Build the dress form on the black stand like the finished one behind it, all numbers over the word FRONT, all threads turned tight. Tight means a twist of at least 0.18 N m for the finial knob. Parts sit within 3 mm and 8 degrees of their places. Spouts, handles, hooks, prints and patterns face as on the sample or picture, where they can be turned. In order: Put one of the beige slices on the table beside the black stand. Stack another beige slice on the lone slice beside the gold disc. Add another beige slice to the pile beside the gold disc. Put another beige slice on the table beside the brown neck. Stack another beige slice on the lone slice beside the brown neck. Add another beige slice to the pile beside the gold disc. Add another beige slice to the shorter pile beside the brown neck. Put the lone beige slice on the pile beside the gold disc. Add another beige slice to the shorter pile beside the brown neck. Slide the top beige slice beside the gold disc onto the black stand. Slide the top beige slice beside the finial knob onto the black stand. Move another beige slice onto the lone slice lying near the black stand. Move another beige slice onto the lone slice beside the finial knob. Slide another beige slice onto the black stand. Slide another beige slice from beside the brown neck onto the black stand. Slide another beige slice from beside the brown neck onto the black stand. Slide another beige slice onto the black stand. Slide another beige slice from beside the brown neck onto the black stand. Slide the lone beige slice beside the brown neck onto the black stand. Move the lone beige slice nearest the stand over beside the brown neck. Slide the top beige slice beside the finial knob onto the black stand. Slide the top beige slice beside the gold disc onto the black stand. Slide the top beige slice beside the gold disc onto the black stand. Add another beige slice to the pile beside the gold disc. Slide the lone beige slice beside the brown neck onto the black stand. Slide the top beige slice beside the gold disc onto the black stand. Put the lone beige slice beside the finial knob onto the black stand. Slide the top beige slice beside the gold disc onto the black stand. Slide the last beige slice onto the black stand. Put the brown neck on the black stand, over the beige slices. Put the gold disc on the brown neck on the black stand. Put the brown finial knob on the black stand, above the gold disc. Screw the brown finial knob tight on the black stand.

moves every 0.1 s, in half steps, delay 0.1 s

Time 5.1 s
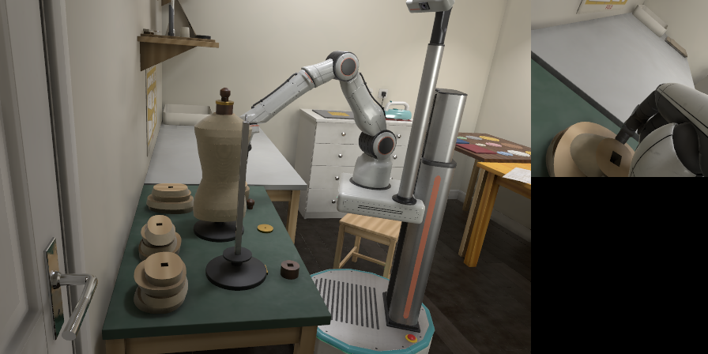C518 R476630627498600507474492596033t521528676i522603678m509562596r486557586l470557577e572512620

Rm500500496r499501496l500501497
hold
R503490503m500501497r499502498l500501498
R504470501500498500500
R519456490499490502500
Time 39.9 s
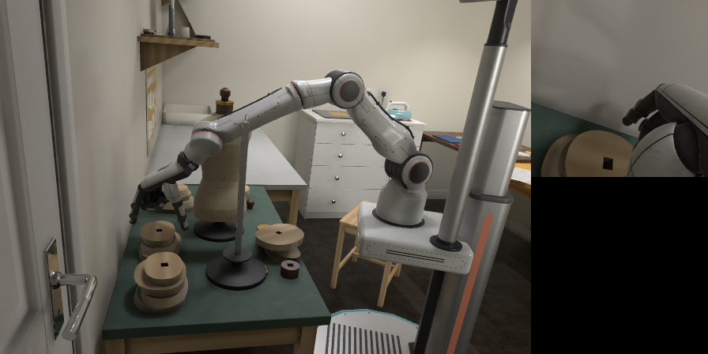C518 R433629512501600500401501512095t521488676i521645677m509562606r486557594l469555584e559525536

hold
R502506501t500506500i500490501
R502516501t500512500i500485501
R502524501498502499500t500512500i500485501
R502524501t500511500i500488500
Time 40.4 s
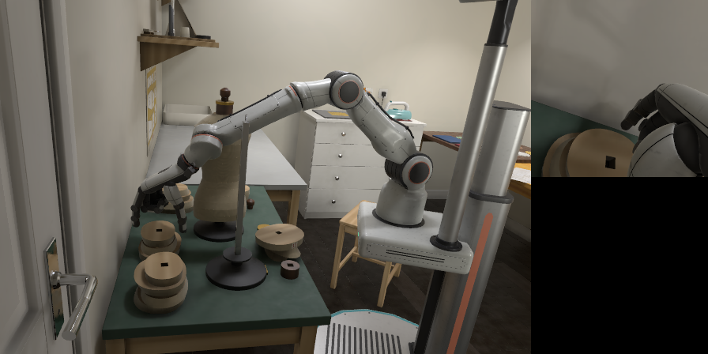C518 R433631512501600500401501512083t521494677i521635678m509562606r486557594l469555584e559525536

R501518503t500512500i500488500
R501512503t500513500i500501500
R502506501t500501500i500499500
Rt501513501i501484500m500500498r500500498l501500499
Rt501525499i502464497m500499495r500500496l501501496
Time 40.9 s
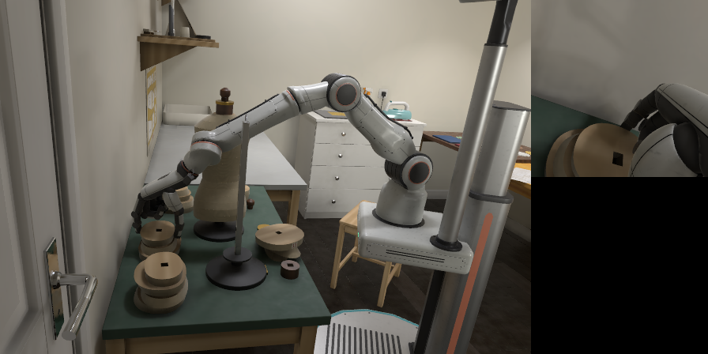C518 R433636512501600499401501513064t521509677i521627678m509562606r486557594l469555584e557527536

Rt502542495i503458494r500500496
Rm500500495r500500496l501501496
Rt502545493i504459493m500500495r500500496l501501497
Ri504458493r500500496l501501497
R503494503m500500496r500501496l500501497
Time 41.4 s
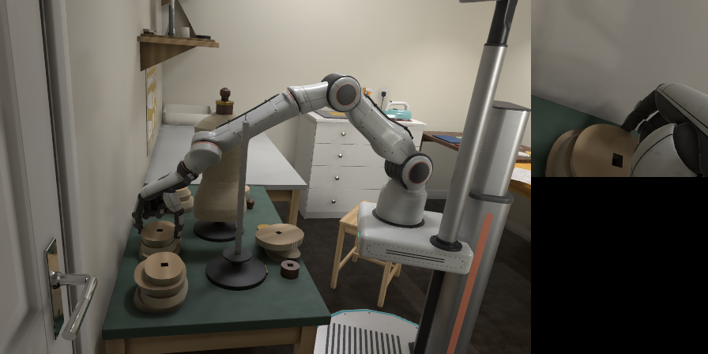C518 R433636512501600499401501513060t522510677i521621678m509562599r486557588l470557579e557527536

Rt501543494m500500496r500501496l500501497
R502496501
Rm500500496r500501496l500501497
hold
R504494501m500501497r499501497l500501498
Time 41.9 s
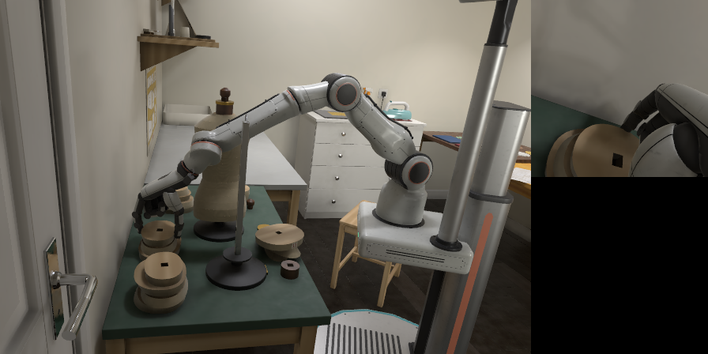C518 R433636512501600499401501513060t522510677i521621678m509561592r486558582l469559574e557527536

R504478501
R505456498500498500500m500502498r499502499
R515432482503490497500
R530418464503480493500
R542416452504472491500r500502499
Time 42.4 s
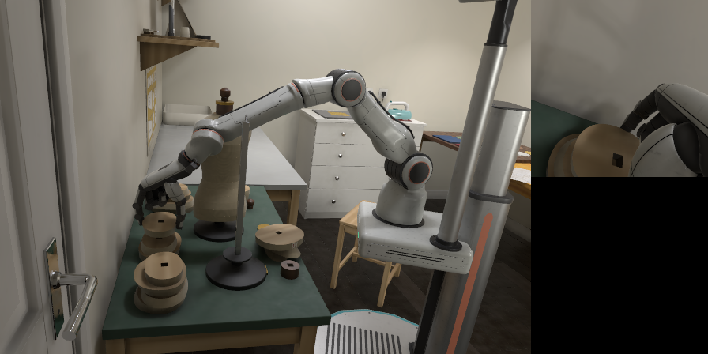C518 R435628511502600500401502510061t522510677i521621678m509563589r485560580l469559573e560524536

R547420443504466489500
R550424440503466486500
R552424441503466486500
R555430438503464486500
R557434434504464489500
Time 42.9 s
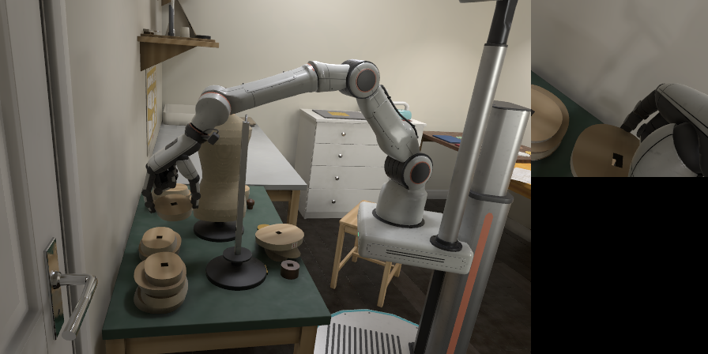C518 R449605495511599507403513478061t522510677i521621678m509564589r486561580l469559573e568517534

R559446428504464489500
R561452423506466489500
R567468418506466489500
R573478420505466491500
R579492425506466496500
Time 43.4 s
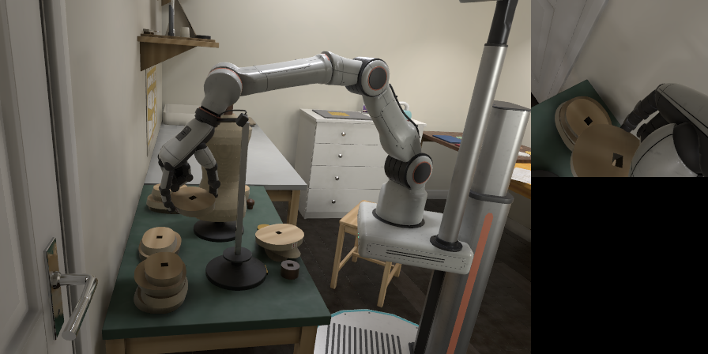C518 R465594475516597518416522450061t522510677i521621678m509564589r486561580l469559573e573514529

R584502431505468498500
R587516439503468499500
R591524446500468500500
R591536462496466500500
R593544473492466499500
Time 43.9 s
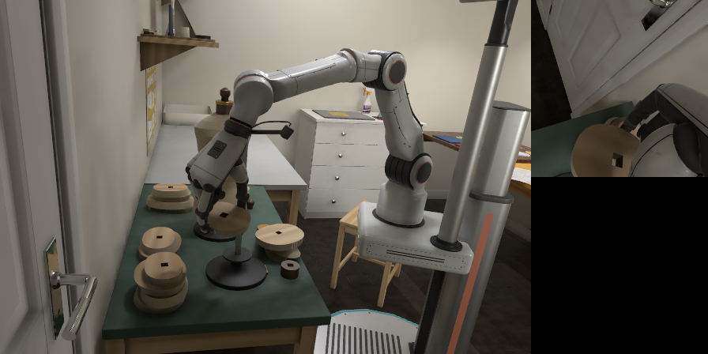C518 R487597458509596525436525428061t522510677i521621678m509564589r486561580l469559573e583509526

R588554486490468498500
R588562494487466500500
R580568504485466499500
R573572510484468496500
R569576515482468496500
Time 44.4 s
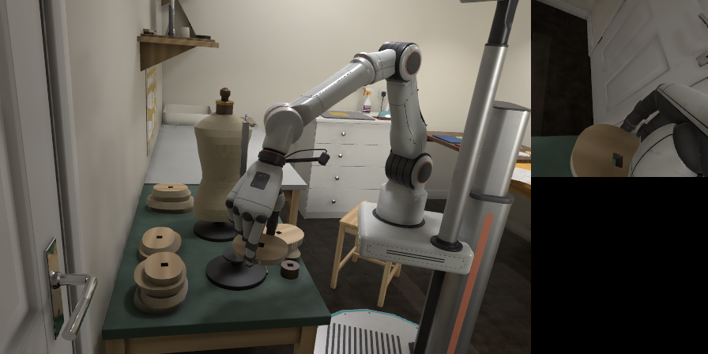C518 R508612455502598519460518410061t522510677i521621678m509564589r486561580l469559573e593503530

R568580519482468496500
R565580520484472498500
R564580518484474498500
R548572514488480498500
R531566509493488497500
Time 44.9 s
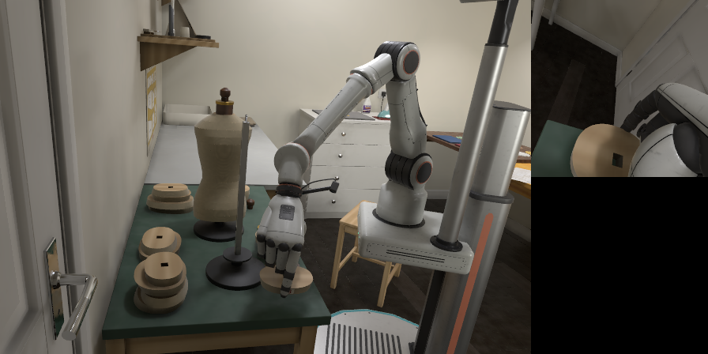C518 R527635458500600503489503401061t522510677i521621678m509564589r486561580l469559573e593503532

R513552505496494499500
R505536504
R501520503
R501510503
R502502501
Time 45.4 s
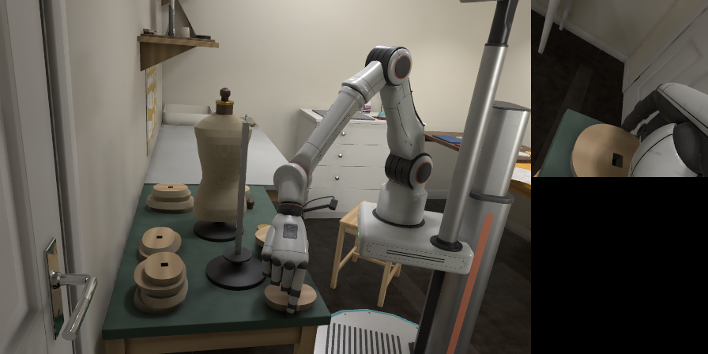C518 R529646459500600501493501400061t522510677i521621678m509564589r486561580l469559573e587506529

hold
R502498501
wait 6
R501500503t500522499i502478499
R501500503499500497500t499500500i500499500
R499498502500500496500t500499500i500501500
Rt500499500i500501500
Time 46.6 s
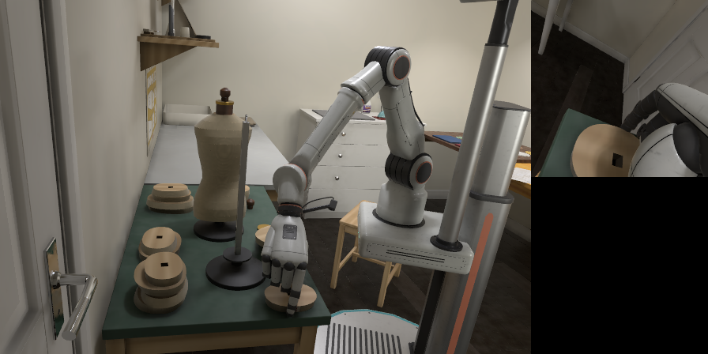C518 R530646459502600501493501400063t521508677i521622678m509564589r486561580l469559573e586506529

R500498500499500497500t501499500i500501500
R502494501499500497500t500498500i500502500
R501476503501500498500t500493500i500508500m500499506r500497504l501498503
R497456501503502499500t500490500i500512500m500499508r500496505l501497505
R476440495504512501500t500493500i500508500m500499508r500497510l501497508
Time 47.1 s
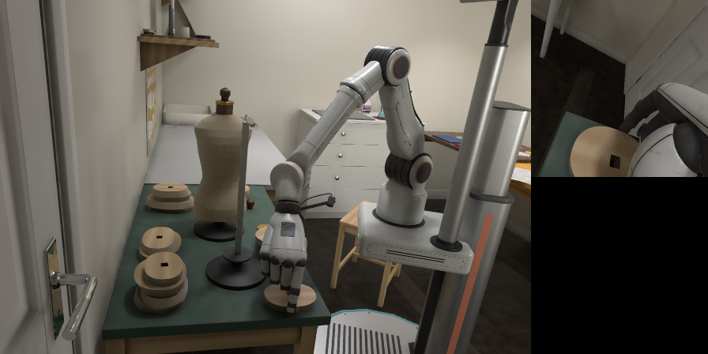C518 R529643459504600501493501400071t521503677i521629678m509563592r486559582l469558574e586506529

R453438489507522505500t500498500m500500509l501499506
R437448487511528506500i500499500m500500508r500500506l501499505
R431462489512530507500m500500507r500500503
R427468490512532509500r500500503l500500503
R428468488511534511500l500500502
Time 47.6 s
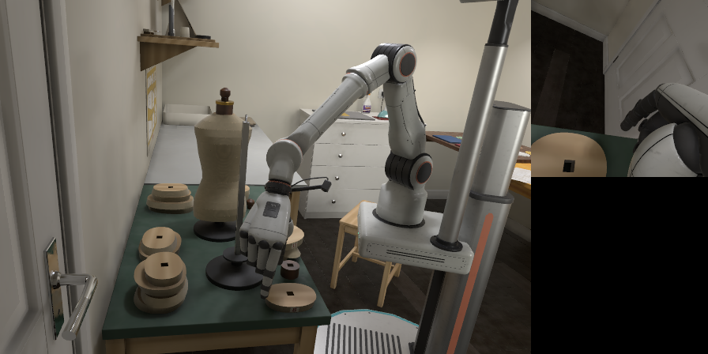C518 R514630457501600509470509405078t521499677i521633678m509562605r486557591l470555583e590504531

R428470488508534512500r500500502
R427474490508532512500
R426476493508532512500
R423476495508534514500
R422476498506534513500
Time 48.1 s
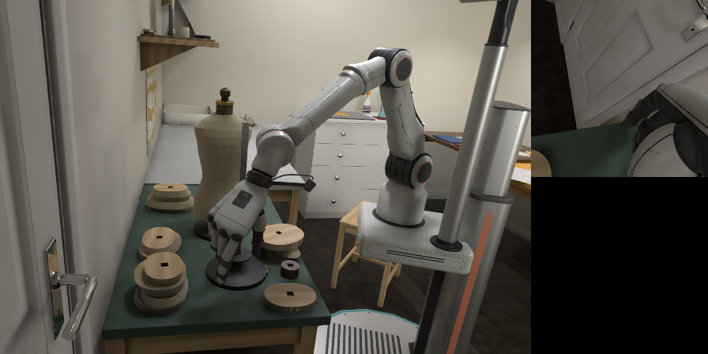C518 R494623454497598517441513420078t521499677i521633678m509562605r486557594l470555584e587507526

R420478502506532513500
R419482506505534515500
R419486506503534514500
R420490508503532514500
R421494511505532515500
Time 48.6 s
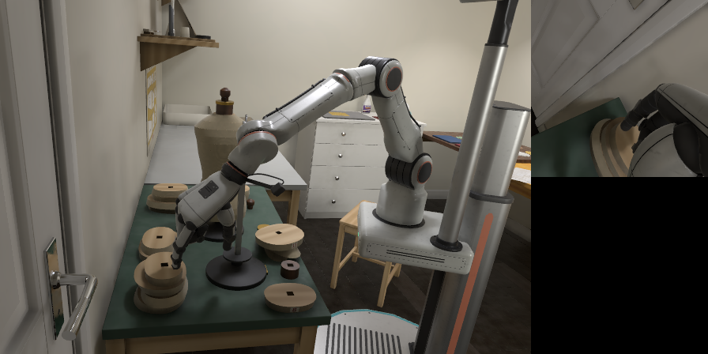C518 R471618455494597522418508443078t521499677i521633678m509562605r486557594l470555584e579514520

R426498511505532515500
R429502507505532515500
R441512508506528513500
R457522507505520510500
R477526504504510508500
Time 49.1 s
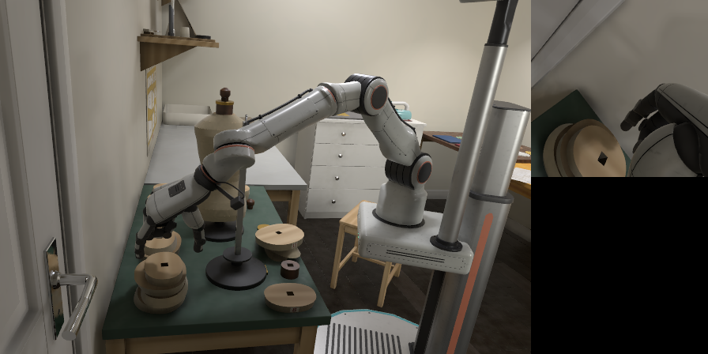C518 R453620457492596528405501468078t521499677i521633678m509562605r486557594l470555584e569525513

R490524503502504505500
R501514503
hold
hold
hold
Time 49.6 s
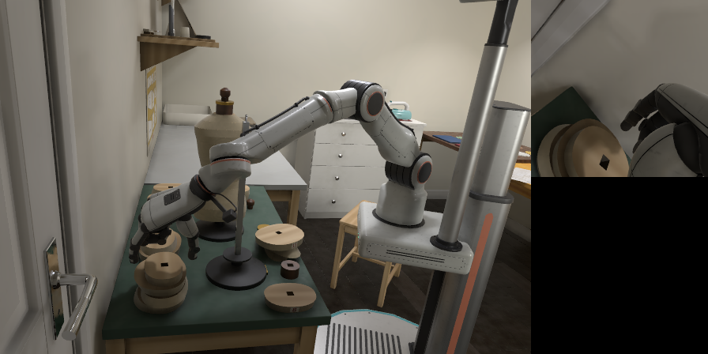C518 R450624457490595529404499471078t521499677i521633678m509562605r486557594l470555584e567529511

R502512501t500502500i500498500
R502524501t500508500i500493500
R503528503t500511500i500489500
R501520503t500511500i500489500
R501514503t500510500i500489500
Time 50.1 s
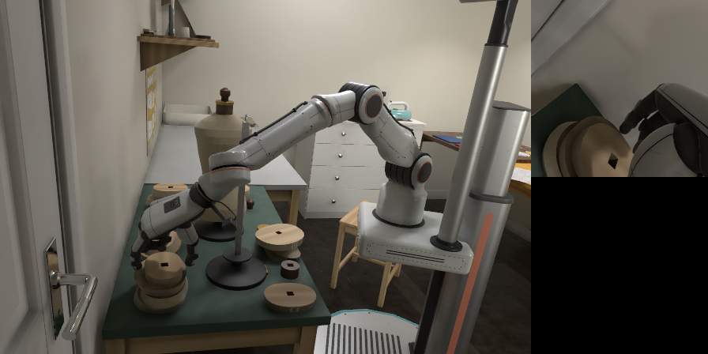C518 R450629457490595529404499471065t522508677i521624678m509562605r486557594l470555584e566530510

R502510501t500510500i500489500
Rt500498500i500501500
Rt500513499i501487499m500500498r500500498l501501498
Rt502529497i503471497m500499495r500500496l501501496
Rt503542494i504459493r500500496
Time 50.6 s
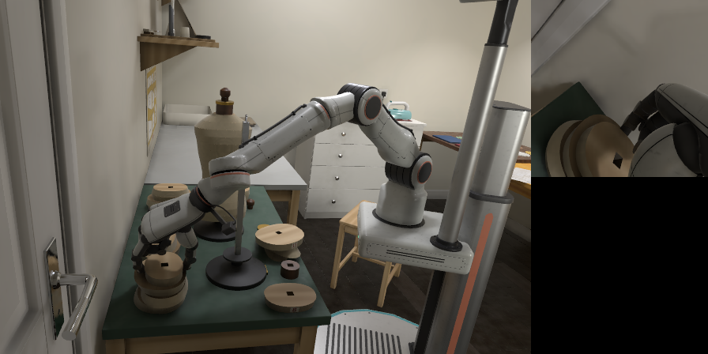C518 R450631457490595529404499471056t521513677i521618678m509562604r486557593l470556583e566531510

Rt503540494m500500495r500500496l501501496
Rt503544492i504457491m500500495r500500496l501501497
Rr500500496l501501497
Rm500500496r500501496l500501497
Rm500500496r500501496l500501497
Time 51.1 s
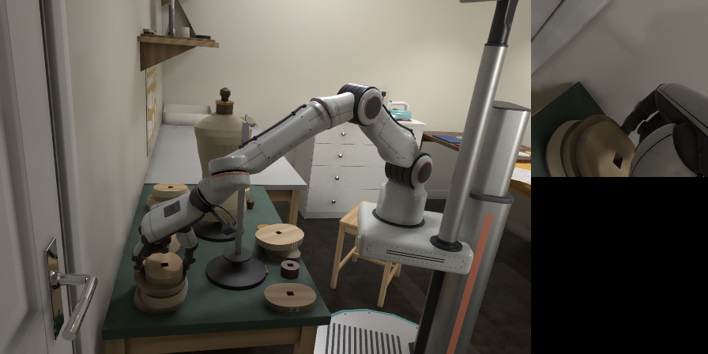C518 R450631457490595529404499471054t521514677i521617678m509562596r486557586l470557578e566531510

hold
Rm500500496r499501496l500501497
R501494503
R504478501m500501497r499501497l500501498
R508462501500498500500
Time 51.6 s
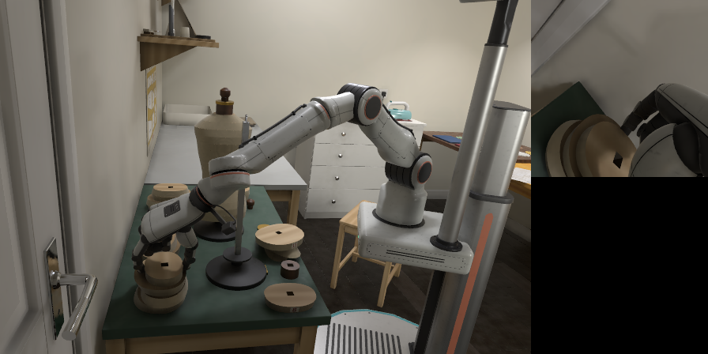C518 R450631457490595529404499471054t521515677i521617678m509562591r486559581l469559573e566531510

R527454497501486498500m500502498r500502499
R548458497500472494500
R561472497501466492500
R565488497499464491500
R570498496499462491500
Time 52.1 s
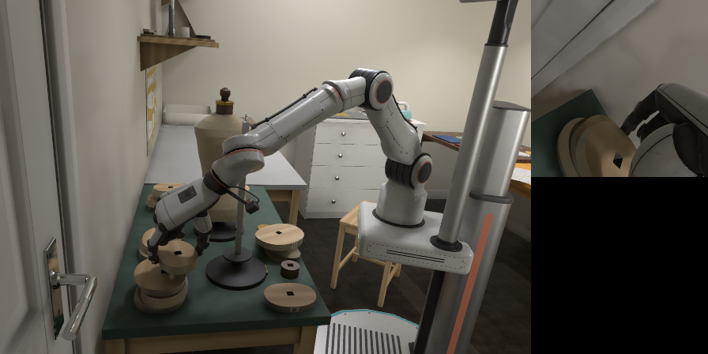C518 R460621456488595528412503452055t521515677i521617678m509564589r486560580l469559573e572521515

R570498496500462494500
R574498498500462494500
R573502500498464493500
R574504502498464493500
R576506503500462496500
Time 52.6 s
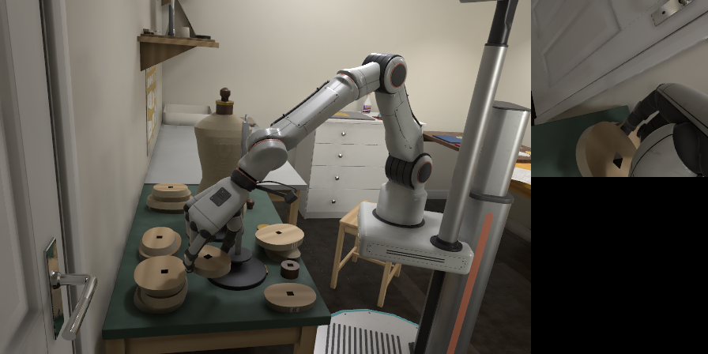C518 R479622455483596523434507425055t521515677i521617678m509564589r486560580l469559573e582511522

R575506505500462496500
R576508507498464495500
R574508508497464497500
R574508508497464497500
R576510509496464499500
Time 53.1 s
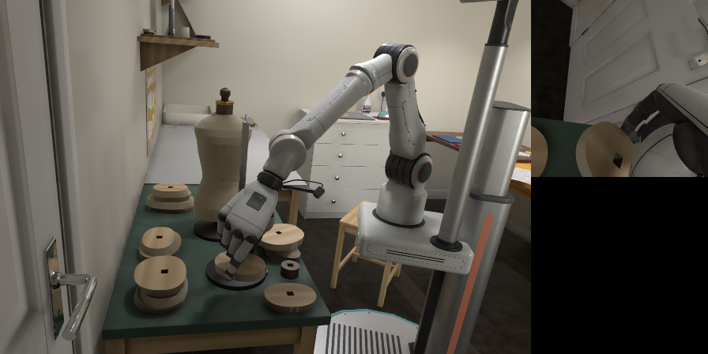C518 R498624456477596516464507407055t521515677i521617678m509564589r486560580l469559573e591504529

R573512510496464499500
R576516514496464499500
R576518514494464500500
R576520514493462502500
R576524514493462502500
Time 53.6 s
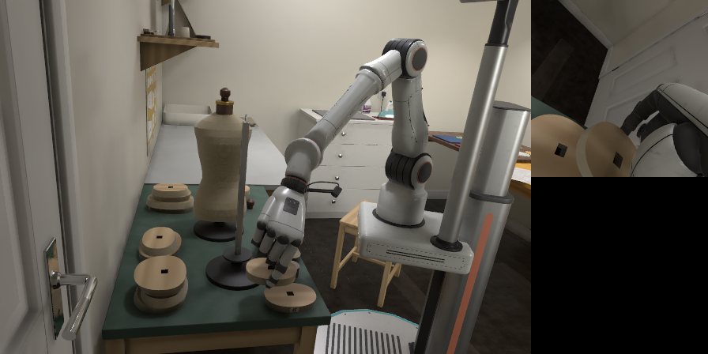C518 R518628458472596504497503400055t521515677i521617678m509564589r486560580l469559573e598500534

R562534512493470502500
R543544510494480500500
R525546507496488499500
R509538504
R502524501
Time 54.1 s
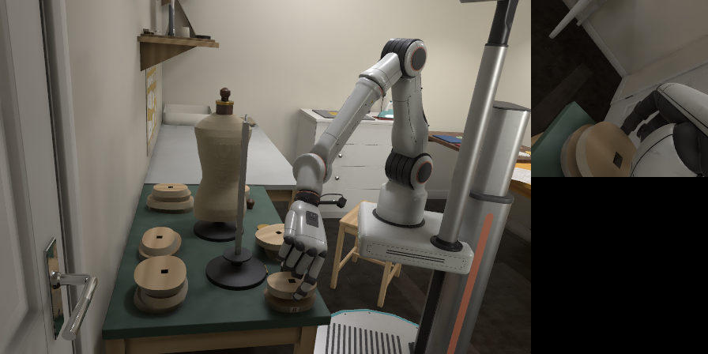C518 R530638460470595493518499402055t521515677i521617678m509564589r486560580l469559573e598500535

R502512501
R501504503
hold
hold
R502500501501500498500t503537494i503463494
Rt501516499i501484499
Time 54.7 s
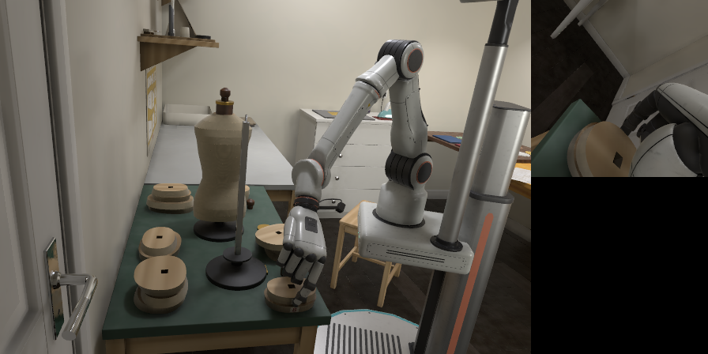C518 R530641460470595493518499402055t521515677i521618678m509564589r486560580l469559573e596501533

R499498502499500497500t500499500i500501500
R499498502500500496500t500499500
Rt500499500i500502500
R502494501501500498500t500499500i500501500
R502476501501500498500t500496500i500504500m500500501r500500501l500500501
